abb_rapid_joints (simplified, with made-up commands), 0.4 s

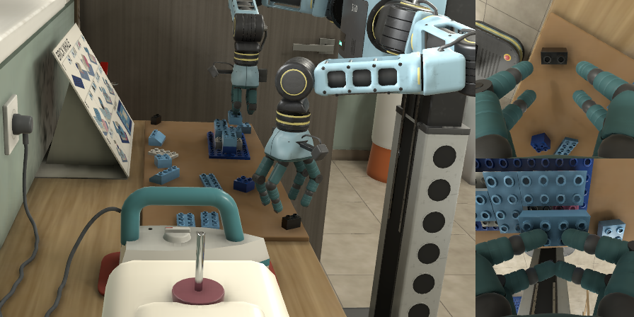R joints 97 33 -106 123 -92 77 2, 350 -69 74, 0 -1 -100, -6 -100 1, 12, tips 19 -14 109, 19 14 109, -19 6 108, -19 -6 108. L joints 99 102 -110 121 -98 81 46, 333 434 57, 0 0 -100, 90 44 0, 44, tips 19 30 131, 19 -30 131, -19 -30 131, -19 30 131. Torso joints 656. Base. Camera 583 1559 506, -13 -94 -31, -99 12 6
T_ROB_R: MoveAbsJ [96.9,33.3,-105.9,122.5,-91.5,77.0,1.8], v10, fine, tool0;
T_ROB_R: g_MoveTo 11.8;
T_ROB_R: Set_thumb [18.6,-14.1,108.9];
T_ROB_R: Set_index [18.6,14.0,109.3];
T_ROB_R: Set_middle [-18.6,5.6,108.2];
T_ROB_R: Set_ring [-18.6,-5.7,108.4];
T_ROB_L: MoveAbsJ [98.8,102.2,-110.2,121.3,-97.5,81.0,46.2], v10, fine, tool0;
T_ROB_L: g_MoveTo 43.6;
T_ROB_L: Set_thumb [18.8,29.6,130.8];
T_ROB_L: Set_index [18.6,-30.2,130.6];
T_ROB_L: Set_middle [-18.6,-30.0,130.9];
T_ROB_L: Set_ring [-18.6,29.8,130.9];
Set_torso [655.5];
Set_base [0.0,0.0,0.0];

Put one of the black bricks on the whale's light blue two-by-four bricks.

T_ROB_R: MoveAbsJ [95.0,32.4,-107.4,121.2,-94.0,75.5,1.9], v40, fine, tool0;
T_ROB_R: g_MoveTo 0.0;
T_ROB_R: Set_thumb [18.6,-9.4,105.4];
T_ROB_R: Set_index [18.6,7.2,104.9];
T_ROB_R: Set_middle [-18.6,0.4,104.2];
T_ROB_R: Set_ring [-18.6,-0.5,104.3];
T_ROB_L: g_MoveTo 43.7;
T_ROB_L: Set_middle [-18.6,-30.1,130.9];
T_ROB_L: Set_ring [-18.6,30.8,131.2];
Set_base [0.1,-0.1,0.0];
